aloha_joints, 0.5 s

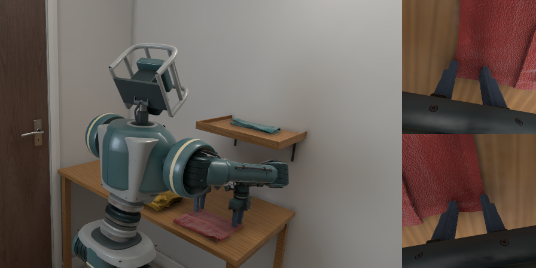R joints 83 27 -111 84 -93 65 -35, 487 -130 26, -1 2 -100, 100 4 -1, 34. L joints 62 23 -82 85 65 -85 -26, 468 79 24, 0 1 -100, -100 -4 0, 34. Torso joints 410. Base. Camera -679 -835 754, 75 62 -24, 65 -76 8
[1.087, 0.397, -1.439, 1.481, 1.131, -1.477, -0.454, 0.31, 1.443, 0.477, -1.937, 1.461, -1.623, 1.131, -0.602, 0.31, 0.410, 0.000, 0.000, 0.000]

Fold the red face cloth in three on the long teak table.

[1.076, 0.392, -1.444, 1.465, 1.122, -1.462, -0.460, 0.31, 1.428, 0.470, -1.940, 1.446, -1.631, 1.119, -0.606, 0.31, 0.410, 0.000, 0.000, 0.000]
